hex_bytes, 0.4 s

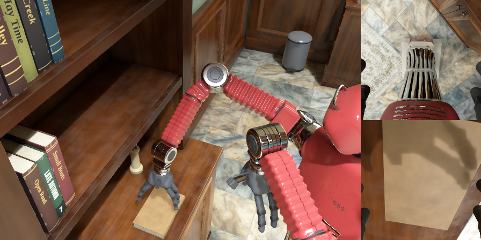R -89 1129 828, -11 98 -17, 97 7 -23, 126, tips 18 -76 145, 18 74 146, -18 75 145, -18 -75 145. L 196 787 564, 0 100 -1, -37 1 93, 126, tips 18 74 147, 18 -74 147, -18 -74 147, -18 74 147. Camera 2043, 0 65 76, 100 0 0

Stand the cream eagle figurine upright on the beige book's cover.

8D479D7728477844711F880083E80480076E80680076180380089D804800800800800800800000800800800800800800800800800800800800
